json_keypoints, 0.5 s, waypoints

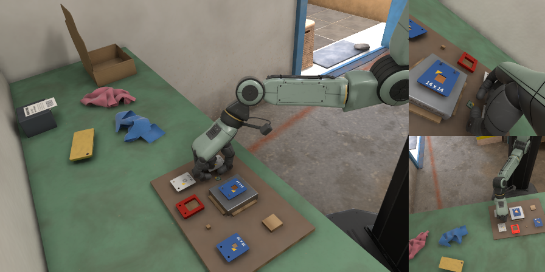R 582 -59 15, 5 1 -100, 97 26 5, 8, tips 22 36 129, 23 76 131, 8 52 89, -13 48 79. Camera 651 558 657, -7 -78 -62, -98 18 -11
{"arm": {"points": [575.6, -60.7, 134.9, 568.0, -63.1, 14.3, 595.4, -55.8, 15.8], "thumb": [22.3, 36.4, 129.1], "index": [23.5, 75.7, 130.9], "middle": [8.2, 51.9, 89.2], "ring": [-13.3, 48.2, 79.2]}}

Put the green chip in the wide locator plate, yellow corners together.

{"arm": {"points": [568.7, -57.5, 133.3, 560.7, -57.9, 12.7, 588.6, -56.6, 14.1], "thumb": [22.2, 36.6, 129.1], "index": [23.3, 75.4, 130.9], "middle": [8.2, 52.0, 89.4], "ring": [-13.4, 48.2, 79.3]}}
